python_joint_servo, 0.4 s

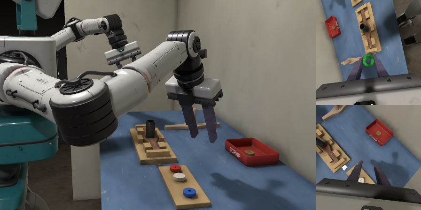R joints 80 70 -63 111 -91 83 8, 499 -300 120, 37 22 -90, 53 -85 1, 45. L joints 120 48 -97 121 -78 75 148, 431 117 171, 31 -24 -92, -90 23 -36, 41. Torso joints 297. Base. Camera 128 -975 375, 33 92 -23, 94 -33 2
right.servo_j([1.400, 1.218, -1.098, 1.929, -1.588, 1.447, 0.138])
right.gripper.move(0.045)
left.servo_j([2.102, 0.836, -1.689, 2.108, -1.362, 1.303, 2.587])
left.gripper.move(0.041)
torso.move(0.297)
base.move(0.000, 0.000, 0.000)

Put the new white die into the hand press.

right.servo_j([1.300, 1.459, -1.086, 2.095, -1.472, 1.363, -0.042])
left.servo_j([2.102, 0.834, -1.690, 2.107, -1.363, 1.304, 2.587])
left.gripper.move(0.031)
